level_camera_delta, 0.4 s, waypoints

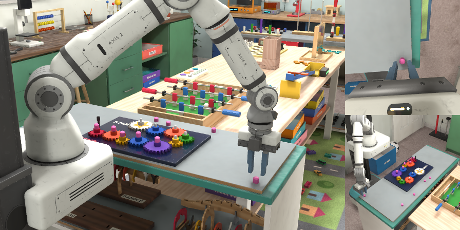R 246 584 1162, 0 100 1, 87 0 -49, 27. Base. Camera 637, 0 34 94, 100 0 0

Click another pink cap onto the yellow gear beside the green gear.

R499525501 B500500500
